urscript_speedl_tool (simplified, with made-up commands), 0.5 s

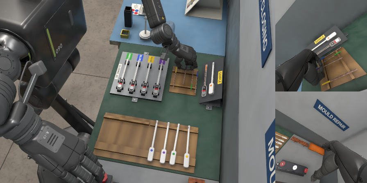R -132 608 273, 0 100 0, 93 0 -35, 96, tips 15 -12 123, 21 106 124, 4 106 125, -13 107 122, -28 104 102. L 213 1071 925, 10 100 -2, -99 10 13, 0, tips 17 -37 107, 19 -52 108, 6 -43 69, -10 -41 62, -22 -40 56. Base. Camera 1102, 0 80 60, 100 0 0

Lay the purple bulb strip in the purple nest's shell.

right: speedl(in_tool([0.000, -0.002, 0.000, 0.00, 0.00, 0.00]), a=5)
right: rq_move(0)
right: set_thumb([0.000, 0.000, 0.000])
right: set_index([0.000, 0.000, 0.000])
right: set_middle([0.000, 0.000, 0.000])
right: set_ring([0.000, 0.000, 0.000])
right: set_little([0.000, 0.000, 0.000])
left: speedl(in_tool([0.012, 0.172, -0.019, -0.15, 0.09, -0.02]), a=5)
left: rq_move(255)
left: set_thumb([0.000, 0.000, 0.000])
left: set_index([0.000, 0.000, 0.000])
left: set_middle([0.000, 0.000, 0.000])
left: set_ring([0.000, 0.000, 0.000])
left: set_little([0.000, 0.000, 0.000])
set_base([0.000, 0.000, 0.000])
